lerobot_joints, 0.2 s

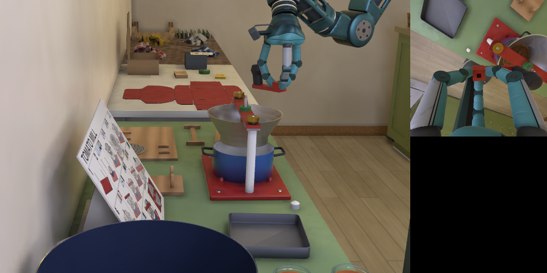R joints -24 28 97 37 -103 130, 468 243 1072, 0 0 -100, 0 -100 0, 19, tips 0 -20 152, 18 11 152, -11 6 151. Torso joints 834. Base. Camera 749 1605 1356, -7 -95 -30, -100 7 2
{"j1.pos": -24.0, "j2.pos": 27.5, "j3.pos": 97.3, "j4.pos": 36.9, "j5.pos": -102.7, "j6.pos": 129.7, "grip.pos": 13, "thumb_x.pos": 0.0, "thumb_y.pos": -19.8, "thumb_z.pos": 151.9, "index_x.pos": 18.2, "index_y.pos": 10.5, "index_z.pos": 152.2, "middle_x.pos": -11.0, "middle_y.pos": 6.4, "middle_z.pos": 151.3, "t1.pos": 834.4, "forward.pos": 0.0, "left.pos": 0.0, "turn_left.pos": 0.0}

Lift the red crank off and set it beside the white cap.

{"j1.pos": -29.7, "j2.pos": 26.9, "j3.pos": 91.4, "j4.pos": 36.9, "j5.pos": -98.5, "j6.pos": 124.6, "grip.pos": 3, "thumb_x.pos": 0.0, "thumb_y.pos": -7.0, "thumb_z.pos": 146.1, "index_x.pos": 1.3, "index_y.pos": 1.6, "index_z.pos": 143.3, "middle_x.pos": 1.4, "middle_y.pos": -0.3, "middle_z.pos": 143.5, "t1.pos": 834.4, "forward.pos": 0.0, "left.pos": 0.0, "turn_left.pos": 0.0}
